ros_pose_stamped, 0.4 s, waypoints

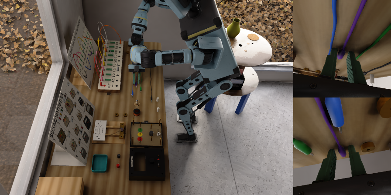R 487 -230 16, 2 -62 -78, 100 3 1, 24. L 471 179 16, -1 63 -78, -100 -3 -1, 19. Base. Camera 458 1596 1420, -3 -67 -74, -100 0 4
right_pose: {position: {x: 0.4867, y: -0.2302, z: 0.0162}, orientation: {x: 0.659, y: 0.675, z: -0.227, w: 0.240}}
right_gripper: {position: 0.0242}
left_pose: {position: {x: 0.4705, y: 0.1792, z: 0.0157}, orientation: {x: -0.677, y: 0.656, z: 0.238, w: 0.236}}
left_gripper: {position: 0.0193}
base: {forward: 0.0000, left: 0.0000, turn_left: 0.000}

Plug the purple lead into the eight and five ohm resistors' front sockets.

right_pose: {position: {x: 0.4872, y: -0.2293, z: 0.0161}, orientation: {x: 0.659, y: 0.676, z: -0.227, w: 0.239}}
right_gripper: {position: 0.0002}
left_pose: {position: {x: 0.4708, y: 0.1792, z: 0.0149}, orientation: {x: -0.677, y: 0.656, z: 0.238, w: 0.236}}
left_gripper: {position: 0.0019}
